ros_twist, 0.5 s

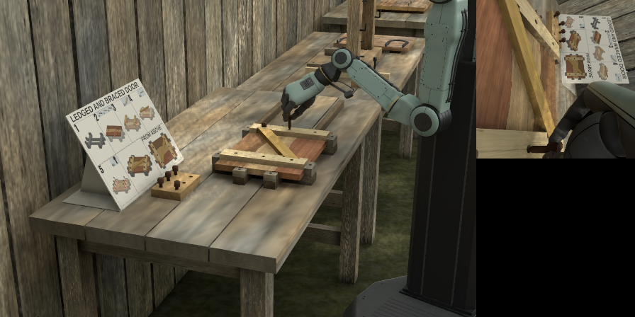R 162 -477 111, -16 -53 -83, 94 -33 3, 1, tips 19 42 148, 21 72 150, 8 53 76, -14 52 68. Base. Camera 2073 911 870, -71 -60 -36, -64 77 -1

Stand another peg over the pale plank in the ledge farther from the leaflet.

twist: {linear: {x: -0.001, y: 0.000, z: -0.029}, angular: {x: 0.00, y: 0.00, z: 0.00}}
gripper: {position: 0.000}
thumb: {thumb_x: 0.000, thumb_y: 0.000, thumb_z: 0.000}
index: {index_x: 0.000, index_y: 0.000, index_z: 0.000}
middle: {middle_x: 0.000, middle_y: 0.000, middle_z: 0.000}
ring: {ring_x: 0.000, ring_y: 0.000, ring_z: 0.000}
cmd_vel: {linear: {x: 0.000, y: 0.000}, angular: {z: 0.000}}
